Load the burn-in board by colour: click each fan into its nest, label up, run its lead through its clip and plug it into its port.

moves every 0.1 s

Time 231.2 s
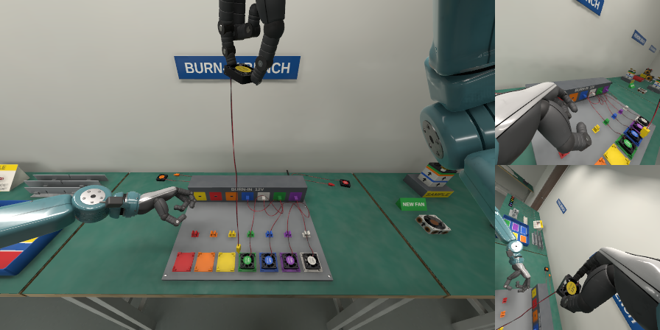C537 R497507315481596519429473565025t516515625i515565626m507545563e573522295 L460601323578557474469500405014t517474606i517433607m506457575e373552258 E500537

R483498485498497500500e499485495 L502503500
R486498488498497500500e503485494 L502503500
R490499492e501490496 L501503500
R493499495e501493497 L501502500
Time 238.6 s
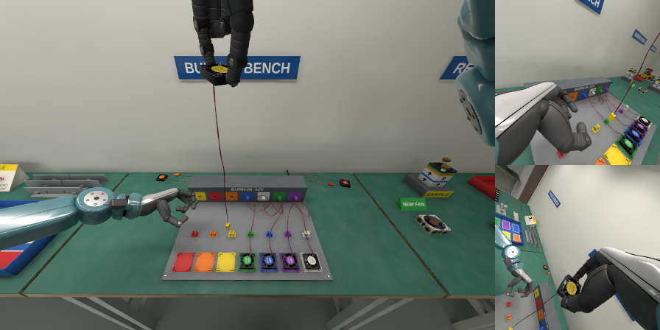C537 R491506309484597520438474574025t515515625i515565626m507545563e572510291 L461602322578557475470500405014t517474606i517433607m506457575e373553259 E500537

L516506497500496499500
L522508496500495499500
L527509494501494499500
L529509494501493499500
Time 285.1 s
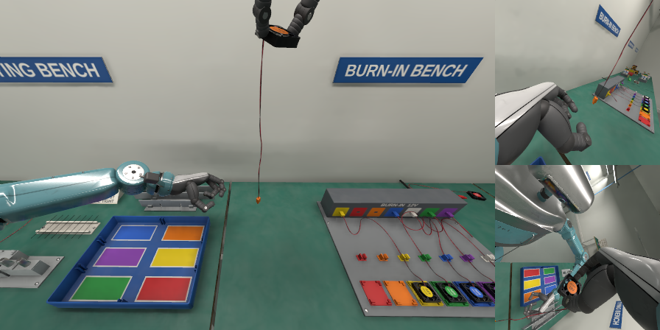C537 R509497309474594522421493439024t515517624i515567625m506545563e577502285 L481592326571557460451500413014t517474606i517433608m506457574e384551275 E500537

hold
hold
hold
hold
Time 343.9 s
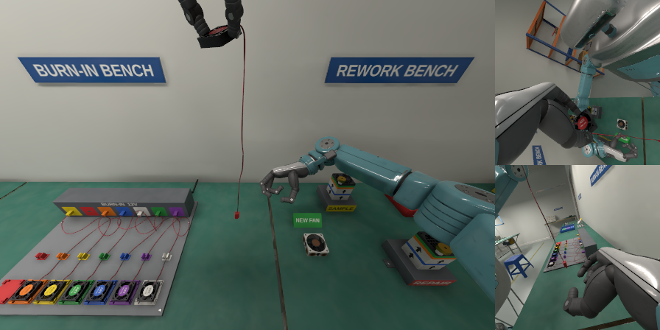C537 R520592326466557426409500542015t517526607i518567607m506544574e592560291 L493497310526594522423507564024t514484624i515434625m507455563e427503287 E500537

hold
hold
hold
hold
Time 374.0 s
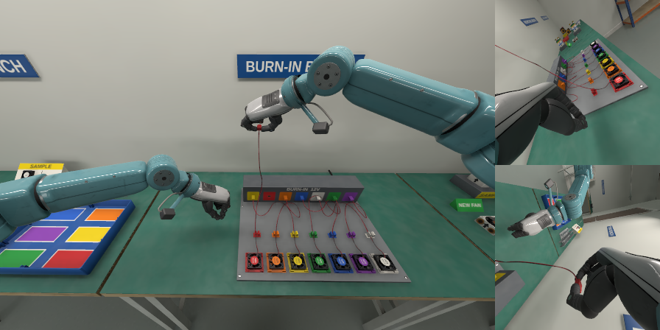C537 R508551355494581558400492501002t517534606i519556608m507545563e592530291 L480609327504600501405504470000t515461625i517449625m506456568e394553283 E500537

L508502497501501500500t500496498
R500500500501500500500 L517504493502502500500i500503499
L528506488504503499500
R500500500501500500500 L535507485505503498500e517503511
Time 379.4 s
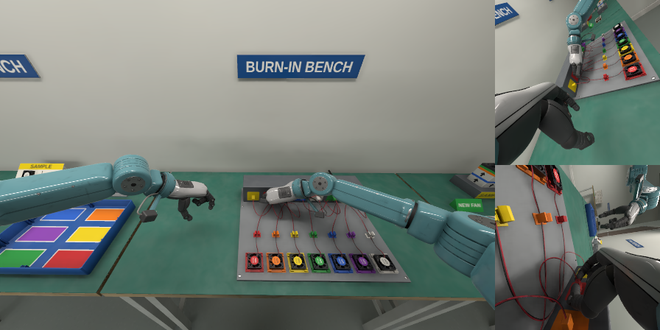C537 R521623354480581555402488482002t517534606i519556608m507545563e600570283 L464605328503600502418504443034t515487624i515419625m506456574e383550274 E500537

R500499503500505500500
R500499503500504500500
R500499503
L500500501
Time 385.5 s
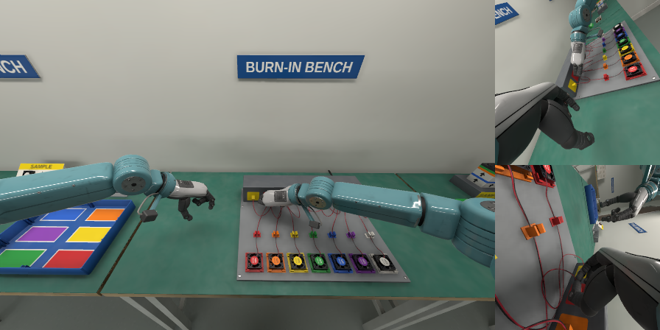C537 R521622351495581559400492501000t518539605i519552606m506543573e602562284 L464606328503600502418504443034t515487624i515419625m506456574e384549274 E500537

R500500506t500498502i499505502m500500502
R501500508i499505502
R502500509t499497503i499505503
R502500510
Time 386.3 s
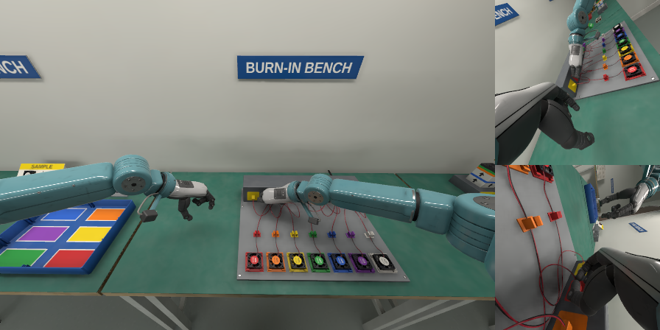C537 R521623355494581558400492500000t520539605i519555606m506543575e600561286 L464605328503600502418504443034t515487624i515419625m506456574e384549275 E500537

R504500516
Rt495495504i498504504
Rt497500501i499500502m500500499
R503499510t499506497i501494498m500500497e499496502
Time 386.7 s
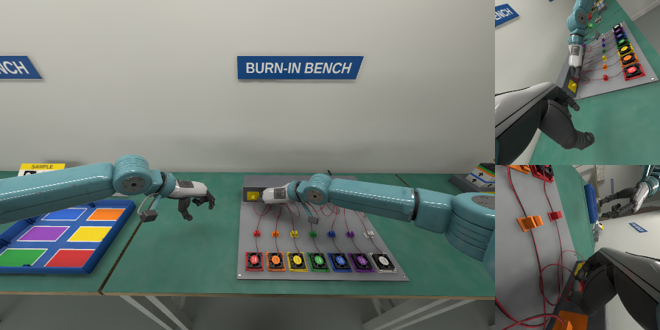C537 R521623355494581558400492500000t520539605i519556606m506543574e600561287 L464605329503600502418504443034t515487624i515419625m506456574e384549275 E500537

R502499504t499509495i501492496m500500498
R501499499t499505497i501496498
R500499495t498495502i499506502m500500501
R499500492t498487504i498513503m500500502
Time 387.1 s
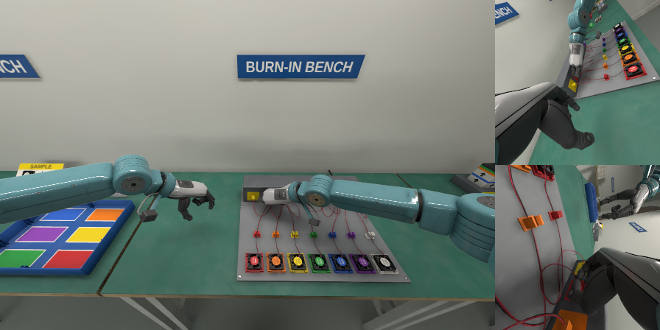C537 R522622353495580559400493501000t519540605i519555605m506543573e602561285 L464605328503600502418504443034t515487624i515419625m506456574e384549274 E500537

R498500490t498485502i498514502
R499497494499500500500i499508501 L500497500
R500492496497500500500t499496499i499503500 L500492500
R500483496495499500500 L500486500
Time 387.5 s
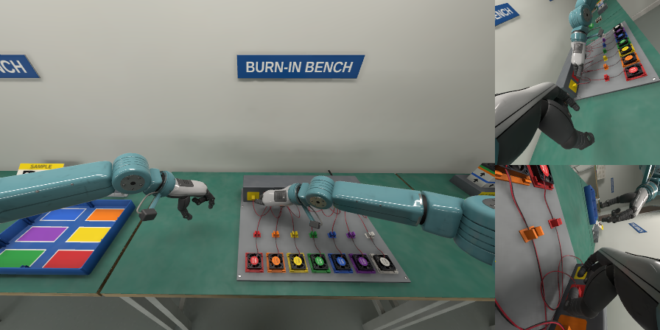C537 R521621350495582557400492501014t517526606i517567608m506543574e603561284 L464604328503600502418504444034t515487624i515419625m506456574e383549274 E500537

R500474495492499500500 L500481500
R500465494488499500500 L500479500
R499459491485499500500 L500479500
R499456490484499500500 L500479500
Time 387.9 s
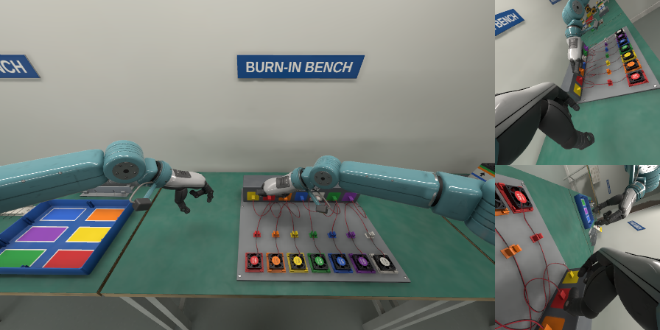C537 R521607347494590544400493501014t517526606i517568608m506543574e604552285 L464596328503600502418504443034t515487624i515419625m506456574e383546274 E500537

R499456490484499501500e497478504 L500479500
R499464492487499501500 L500484500
R500474494491499500500 L500489500
R500487497495499500500 L500494500
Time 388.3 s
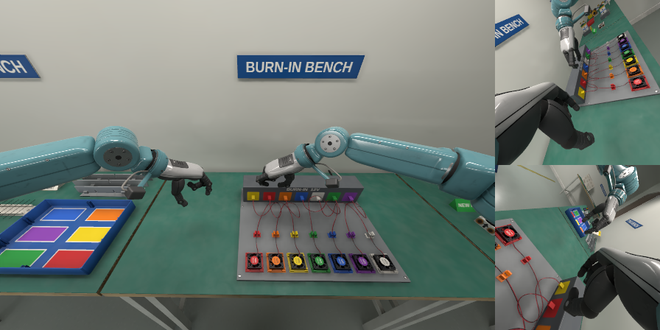C537 R521592343493596526400492501014t517526606i517568608m506543574e603544287 L464589328503600502418504443034t515487624i515419625m506456574e383543274 E500537

R500496500498500500500
R500500500
hold
hold
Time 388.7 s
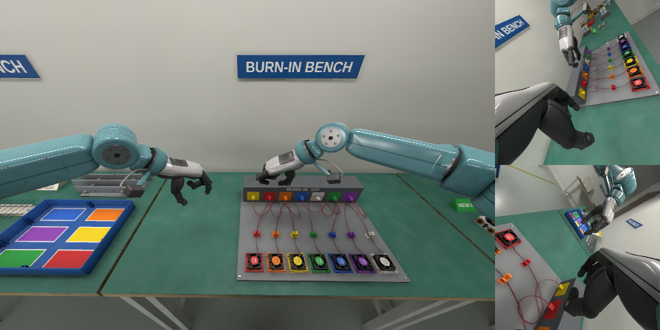C537 R521591342493597524400492501014t517526606i517568608m506543574e602544287 L464588328503600502418504443034t515487624i515419625m506456574e383543274 E500537

R503499498499501500500 L498499499
R507497496499503500500t500497500i500502500 L496497498t500502500i500498500
R514493491498506500500t499492501i499508500 L492494496t500508500i500493500
R521489486496509500500t498487504i498513504 L488491493t500513500i500487500
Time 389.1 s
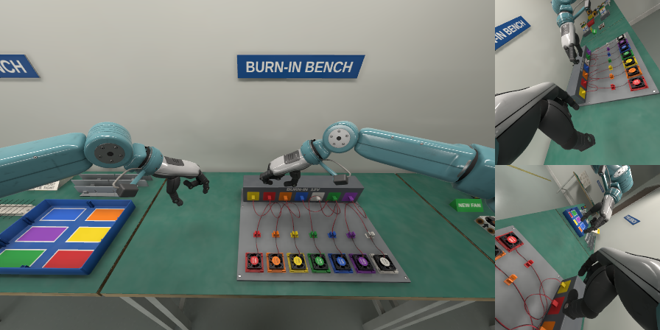C537 R525589340494597523401492508022t516521607i517573608m506543574e605543285 L462586327503600502418504444041t515491624i515415626m506456574e382542272 E500537

R527486482495511499500t498485511i498516512 L485489491t500516500i500484500
R530485479495512499500t499486515i499517516e526486476 L482487490t500517499i500484498
R531484478494513500500t502483513i500513512 L481486489t500513499i500488498
R532484478494513501500t501482506i500514504 L480486489
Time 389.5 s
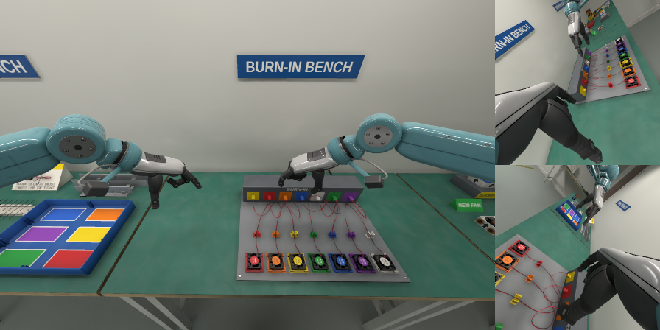C537 R538582330498599516404494526054t516500624i515595625m506543574e616538275 L454580322503600502418504443071t515511623i515395624m506456574e377541266 E500537

R532484478494513501500t501486501i501512499 L481486489
R532483478494513501500t499491499 L481487489
R532483479494513501500 L481486489
R532484479494513501500 L480486489
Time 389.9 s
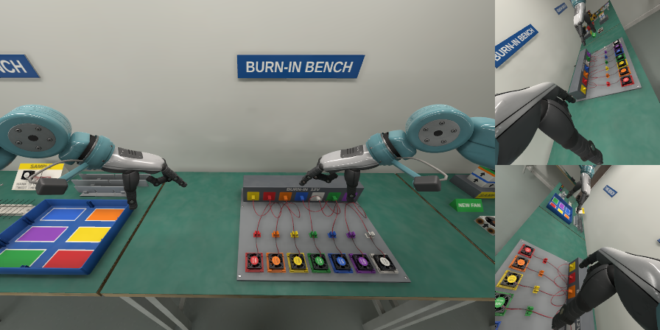C537 R552575321498600508411495545071t515488623i516605623m506543574e626536261 L446575318503600502418504443072t515512623i515394624m506456574e372540258 E500537

R529486480495512501500i500501500 L482488490
R525488483496510501500 L486490492
R518491488497507501500 L490493494
R512495493497505501500 L493495497
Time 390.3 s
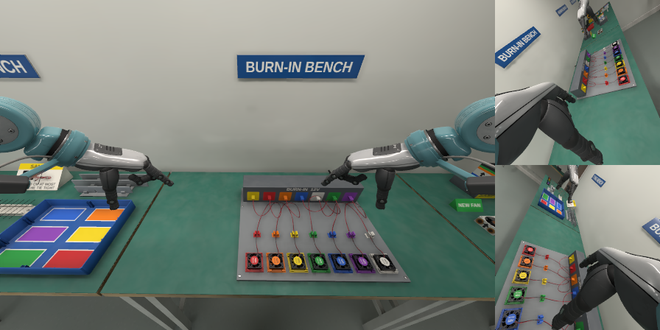C537 R561571314497600503418496557072t515488623i516606623m506543574e631537250 L440571314503600502418504443072t515512623i515394624m506456574e370540252 E500537

R506497496
hold
L500500500
hold
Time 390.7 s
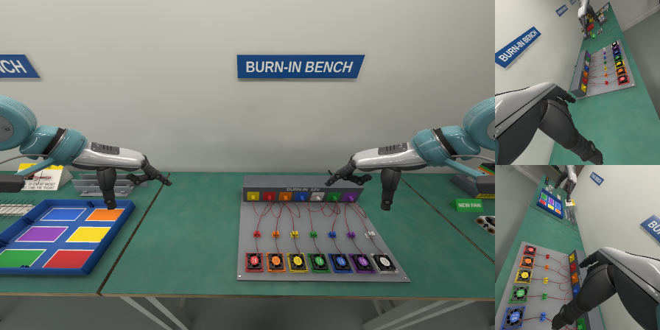C537 R562570313497600502419496558072t515488623i516606623m506543574e632537248 L440570314503600502418504444072t515512623i515394624m506456574e370539251 E500537

hold
hold
hold
hold
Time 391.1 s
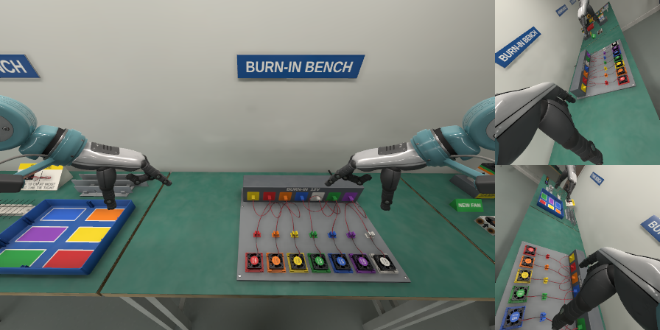C537 R562570313497600502419496558072t515488623i516606623m506543574e632537248 L440570314503600502418503443072t515512623i515394624m506456574e370539251 E500537

hold
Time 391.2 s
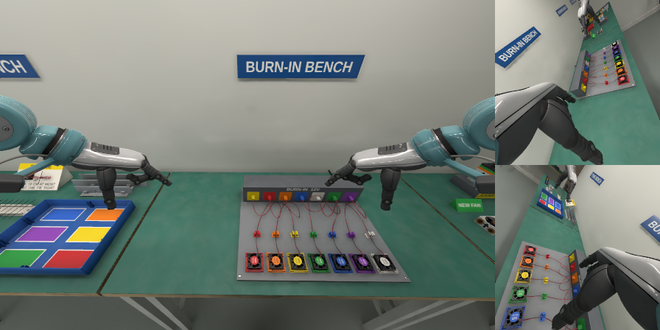C537 R562570313497600502419496558072t515488623i516606623m506543574e632537248 L440570314503600502418503443072t515512623i515394624m506456574e370539251 E500537

hold
hold
hold
hold
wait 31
done
